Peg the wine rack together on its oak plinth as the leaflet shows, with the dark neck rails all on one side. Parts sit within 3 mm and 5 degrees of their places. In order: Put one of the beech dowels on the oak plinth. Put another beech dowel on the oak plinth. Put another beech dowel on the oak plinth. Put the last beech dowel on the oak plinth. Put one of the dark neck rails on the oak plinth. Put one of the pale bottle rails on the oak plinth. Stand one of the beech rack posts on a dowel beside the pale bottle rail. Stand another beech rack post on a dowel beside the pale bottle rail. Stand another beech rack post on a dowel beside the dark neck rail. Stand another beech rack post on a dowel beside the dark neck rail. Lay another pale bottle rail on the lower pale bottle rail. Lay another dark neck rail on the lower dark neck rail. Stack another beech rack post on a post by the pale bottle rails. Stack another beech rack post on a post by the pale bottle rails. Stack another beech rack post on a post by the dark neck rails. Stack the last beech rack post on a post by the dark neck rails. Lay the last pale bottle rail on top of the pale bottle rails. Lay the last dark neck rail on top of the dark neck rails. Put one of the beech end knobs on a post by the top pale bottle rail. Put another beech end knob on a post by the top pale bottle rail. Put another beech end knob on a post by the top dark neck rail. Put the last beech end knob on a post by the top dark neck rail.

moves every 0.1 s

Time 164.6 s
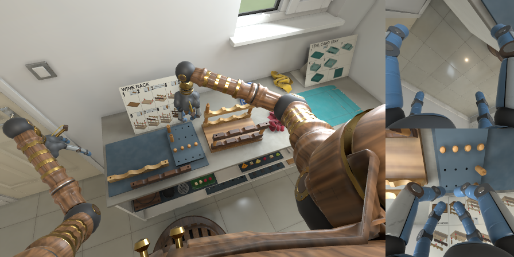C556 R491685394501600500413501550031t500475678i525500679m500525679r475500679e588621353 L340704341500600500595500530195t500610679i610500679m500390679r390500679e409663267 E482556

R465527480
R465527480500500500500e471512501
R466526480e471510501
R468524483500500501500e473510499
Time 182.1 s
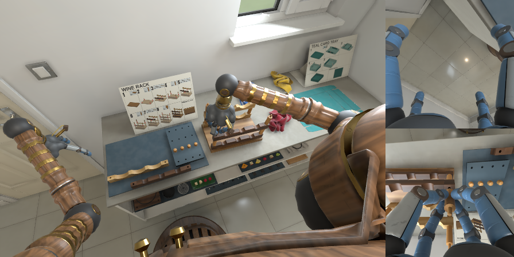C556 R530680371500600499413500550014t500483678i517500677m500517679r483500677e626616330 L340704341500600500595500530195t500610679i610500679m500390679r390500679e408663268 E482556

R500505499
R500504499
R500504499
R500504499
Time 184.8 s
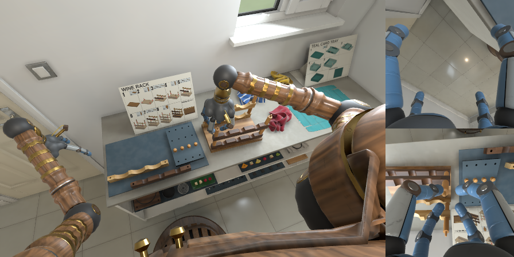C556 R526669370500600500413500550042t500468679i531500679m500531679r469500679e625610336 L340704341500600500595500530195t500610679i610500679m500390679r390500679e408663268 E482556

R463501486r498500500e475493527
R457512484e465510523
R456517484
R457520484
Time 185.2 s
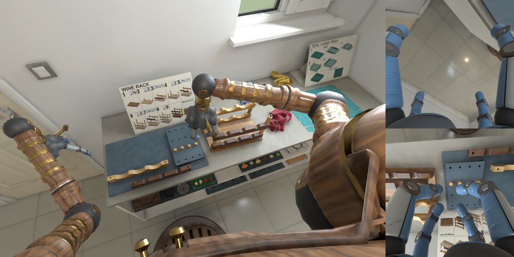C556 R507675363500600499413501549044t500468679i532500679m500532679r468500679e612611346 L340704341500600500595500530195t500610679i610500679m500390679r390500679e408663268 E482556

R458521483
R458522483501499501500
R458522484
R458521484500499500500e459513510
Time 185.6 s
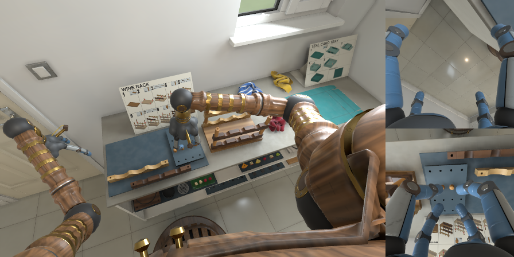C556 R488685356500600499413501549044t500468679i532500679m500532679r468500679e594620351 L340704341500600500595500530195t500610679i610500679m500390679r390500679e408663268 E482556

R458521484e458512509
R458522484501499501500e459513505
R458522484
R459521484
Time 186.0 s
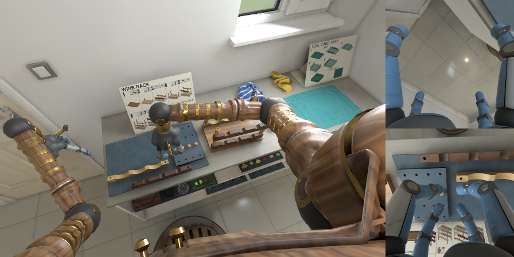C556 R471694350501600500412501548044t500468679i532500679m500532679r468500679e575626354 L340704341500600500595500530195t500610679i610500679m500390679r390500679e409663267 E482556

R459521484500499501500
R459521484e458509499
R459521485
R458521485501499501500
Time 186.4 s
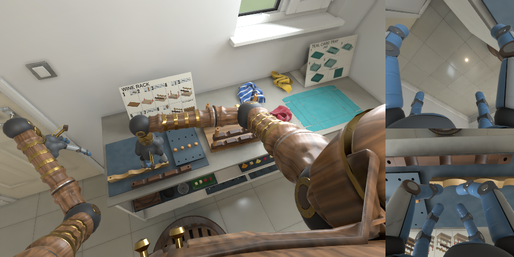C556 R450705342501600499412502547044t500468679i532500679m500532679r468500679e555630353 L340704341500600500595500530195t500610679i610500679m500390679r390500679e409663268 E482556

R459521485
R460520485
R462519486
R471515489
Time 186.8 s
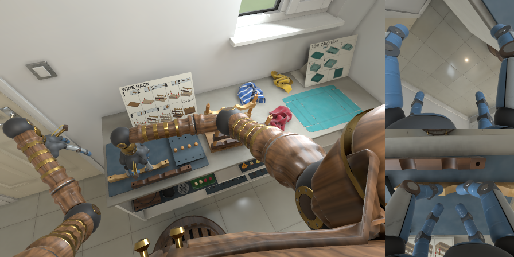C556 R432714336502600499411502546044t500468679i532500679m500532679r468500679e536634348 L340704341500600500595500530195t500610679i610500679m500390679r390500679e409663268 E482556

R481510493
R491504497
hold
hold
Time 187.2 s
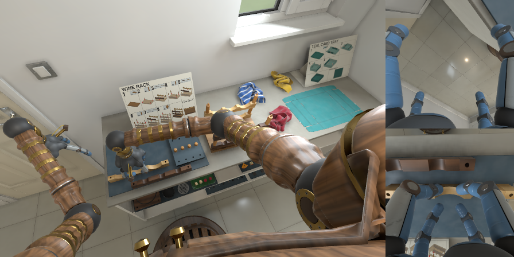C556 R429716335501600500411501546044t500468679i532500679m500532679r468500679e531635346 L341704341500600500595500530195t500610679i610500679m500390679r390500679e409663268 E482556

hold
hold
hold
hold
R502499500
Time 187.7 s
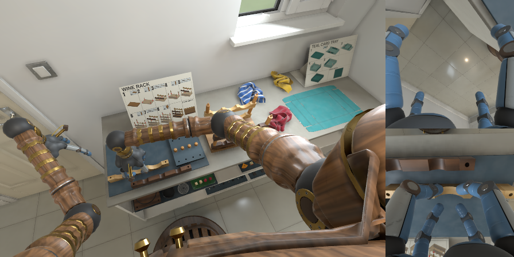C556 R429716335501600500411501546044t500468679i532500679m500532679r468500679e531635346 L340704341500600500595500530195t500610679i610500679m500390679r390500679e409663268 E482556

hold
hold
hold
R501511500
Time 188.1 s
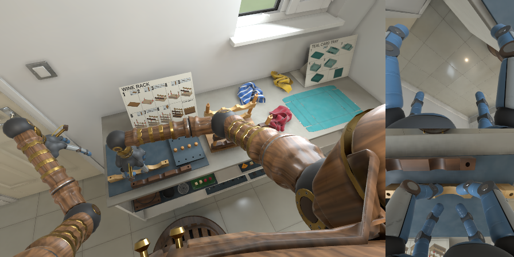C556 R429717335500600500411500546044t500468679i532500679m500532679r468500679e531635346 L340704341500600500595500530195t500610679i610500679m500390679r390500679e409663268 E482556

R501522500
R501525499
R501522500501500501500t500503500i497500500m500498500r503500500
R502514500t500505500i495500500m500496500r506500500
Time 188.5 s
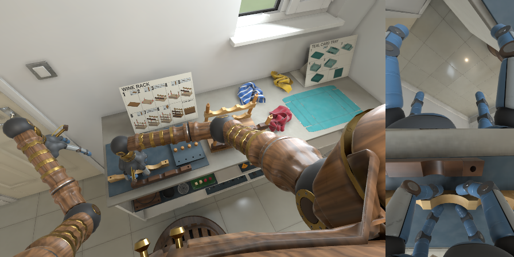C556 R429728335500600500411500546042t500469679i531500679m500531679r469500679e531638343 L340704341500600500595500530195t500610679i610500679m500390679r390500679e409663268 E482556

R502505499t500505500i495500500m500496500
Rt500505500i495500500m500495500r505500500
Rt500501499i499501499m500498500r502500499
Rt500504498i494501497m500495498r507500497
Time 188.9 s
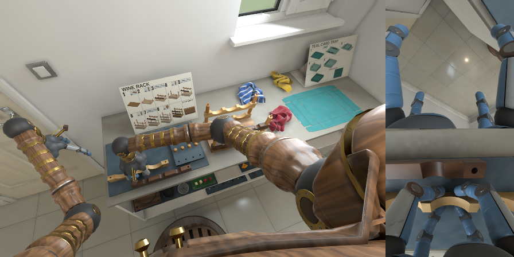C556 R429728335500600500411500546035t500473679i527499679m500528679r473500680e531639343 L340704341500600500595500530195t500610679i610500679m500390679r390500679e409663268 E482556

R501498500t500507496i489501494m500490495r512499494
R501490499t500510495i486501493m501487493r515499492
R503479500r514498493
R510471506i489503495m503490495r513496493
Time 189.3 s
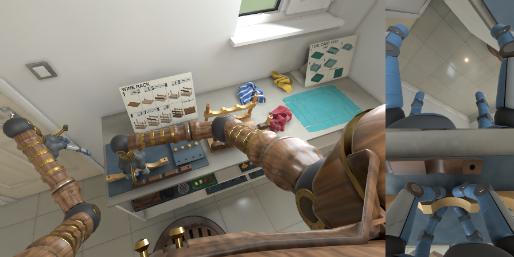C556 R430722336500600501411500546029t500476677i523497677m498524677r476503678e532638344 L340704341500600500595500530195t500610679i610500679m500390679r390500679e409663268 E482556

R519467512r513494494e519489514
R529468518i490505496e528488516
R536470523m504491496r512493494e534489515
R539473525e537489512
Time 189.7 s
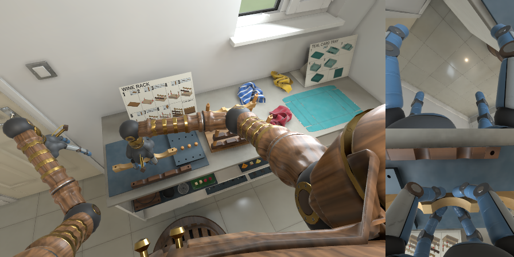C556 R440710343499600501411499546029t500476677i523498677m498524677r476503678e545634350 L340704341500600500595500530195t500610679i610500679m500390679r390500679e409663268 E482556

R541475526e537489510
R541476526i490506495r512492494e537489509
R541477526e537488508
R541478527499501499500e536487506
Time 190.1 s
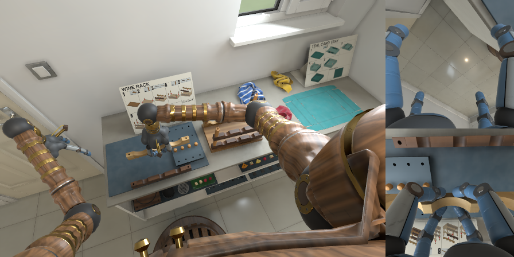C556 R460698357499600501411499546029t500475677i523498677m498524677r476502678e563629353 L340704341500600500595500530195t500610679i610500679m500390679r390500679e409663268 E482556

R542479527i490506495m505491496r513491494e536486504
R542479527e536486503
R542479527i490507495r513490494e535486501
R542479528e534485500
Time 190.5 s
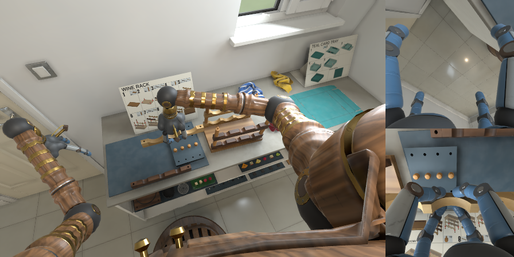C556 R478689369499600500412499547029t500475677i523498677m498524677r476502678e580624354 L340704341500600500595500530195t500610679i610500679m500390679r390500679e409663267 E482556

R542480527500501499500e532484499
R541481527m506491495r513490493e531485498
R541481527e529484498
R542481527e529484497
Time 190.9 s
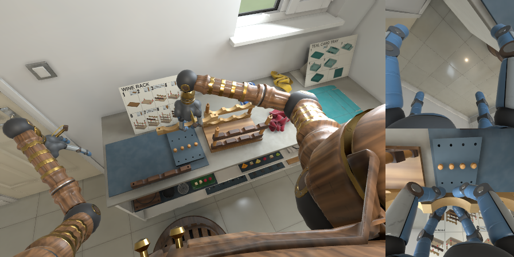C556 R497681382500600500412500547029t500475678i523498677m498524677r476502678e595617352 L340704341500600500595500530195t500610679i610500679m500390679r390500679e409663267 E482556

R542481527500501500500i491508495m507491495e528484495
R541481527e525484495
R541481527e523484495
R541482527e521484495
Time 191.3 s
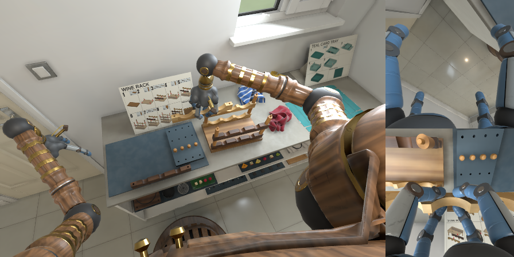C556 R515673394499600500412499548029t500475678i523498677m498524677r476502678e608610349 L340704341500600500595500530195t500610679i610500679m500390679r390500679e408663267 E482556

R542482527e520484495
R542483527500501499500t499508496i491509495m508491496e518485495
R542484527e516485496
R542485527e515485496
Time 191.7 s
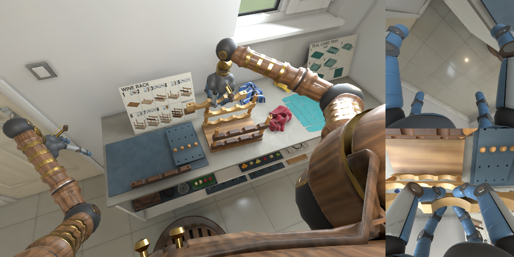C556 R534666407500600500413500549029t500475677i523498677m498525677r476502678e618603346 L340704341500600500595500530195t500610679i610500679m500390679r390500679e408663267 E482556

R542487527e513487496
R541491527e510490496
R538495525501501500500e508491497
R527502518
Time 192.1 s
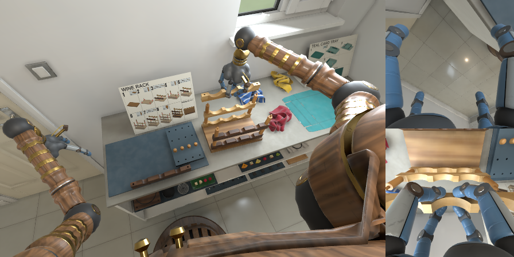C556 R551663419499600500413499549029t500475677i523498677m498525677r476502678e623598343 L340704341500600500595500530195t500610679i610500679m500390679r390500679e408663267 E482556

R516509510t499508496i490509495m509491495
R506507503
R501501499
R499498498
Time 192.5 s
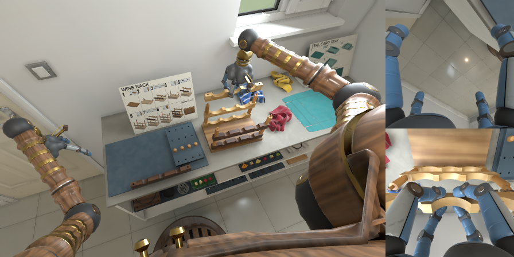C556 R555666421499600500413499549029t500475677i523498677m499525677r476502678e624599342 L340704341500600500595500530195t500610679i610500679m500390679r390500679e408663267 E482556

hold
hold
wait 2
R498498498
hold
